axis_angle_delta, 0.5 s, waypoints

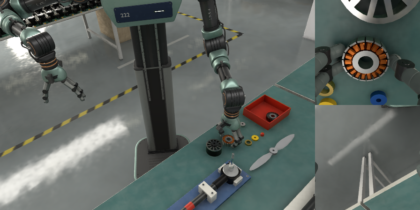R 321 -352 294, 0 0 -100, 0 100 0, 126, tips 0 -75 146, 12 74 147, -12 74 147. L 376 312 17, 0 0 -100, -83 -56 0, 53, tips 0 35 146, 12 -36 147, -12 -36 146. Base. Camera 1121 46 868, -77 -3 -64, 4 99 -10

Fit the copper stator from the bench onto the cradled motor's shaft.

right position: 0.0 0.0 0.0; rotation: -0.50 -0.87 0.01 0.1
left position: 0.6 -0.2 3.2; rotation: -0.24 0.97 0.01 0.2; gripper: 3.5; thumb: 0.0 -1.5 -0.4; index: 0.0 1.1 -0.3; middle: 0.0 1.0 -0.1
base: 0.0 0.0 0.0
